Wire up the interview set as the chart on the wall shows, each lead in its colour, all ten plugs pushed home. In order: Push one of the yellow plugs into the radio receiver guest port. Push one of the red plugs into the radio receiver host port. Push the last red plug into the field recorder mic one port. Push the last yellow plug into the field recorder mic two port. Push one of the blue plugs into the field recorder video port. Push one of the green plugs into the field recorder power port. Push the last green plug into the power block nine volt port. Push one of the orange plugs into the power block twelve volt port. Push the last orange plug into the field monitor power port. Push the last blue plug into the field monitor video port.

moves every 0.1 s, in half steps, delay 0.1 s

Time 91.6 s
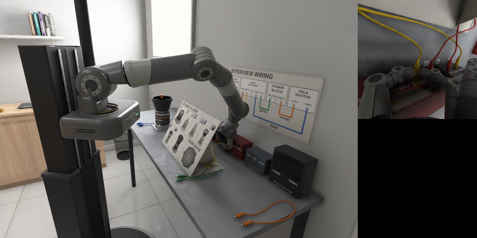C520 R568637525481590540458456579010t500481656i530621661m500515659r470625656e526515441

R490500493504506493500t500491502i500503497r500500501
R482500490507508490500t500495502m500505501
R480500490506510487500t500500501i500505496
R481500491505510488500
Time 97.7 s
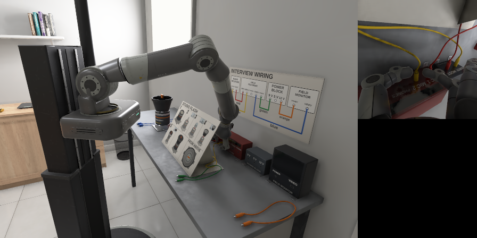C520 R564636523497589546461456581032t500472658i530622660m500527660r470625656e524506434

R500498497i500504496m500499500
R497484492t500502500i500503497m500498500
R494466486497498500500i500503497
R502444491493496499500
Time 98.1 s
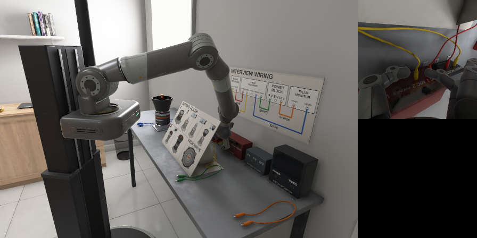C520 R563632521497589546461457581031t500472657i530620661m500526660r470625657e523502433

R514424502487496499500
R522408512482496500500i500503497
R522394517477496498500
R508386512474500499500i500503497
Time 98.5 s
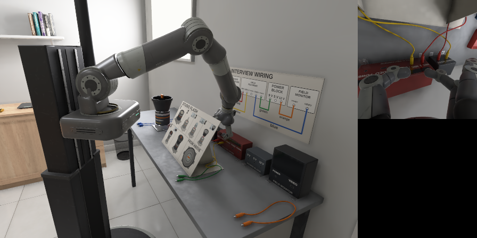C520 R567613522497594534458468585030t500472658i530618663m500526660r470625657e516487441

R489384506473504497500i500507494
R471388496472508499500
R458390487473512500500i500508493
R455394481475516501500i500503497
